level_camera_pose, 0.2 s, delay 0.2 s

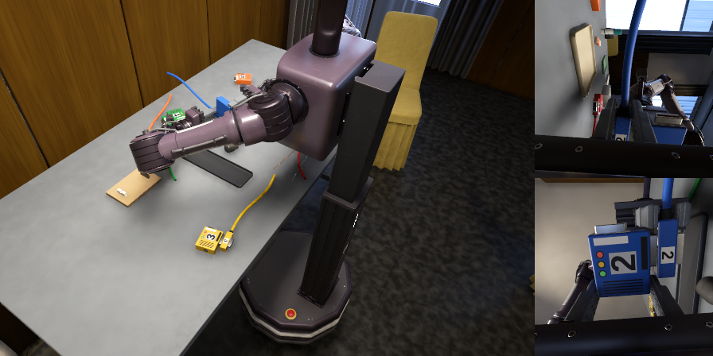R -82 783 1079, -68 0 -73, -6 100 6, 59. L -144 824 1130, 69 -1 72, 4 -100 -5, 18. Base. Camera 930, 4 71 70, 100 -6 0
R479696520432500427494600506059 L464706533569499572504400495018 B500500500

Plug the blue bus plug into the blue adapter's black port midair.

R479695519432499426493600506050 L464706533569500573505400495001
